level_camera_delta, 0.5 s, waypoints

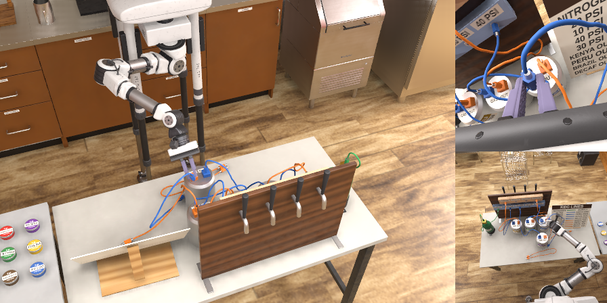R -121 1387 1253, 31 72 -62, -95 24 -20, 17. Base. Camera 2450, 1 71 71, 100 -1 0

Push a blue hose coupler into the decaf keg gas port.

R560540440469516520484 B500500500
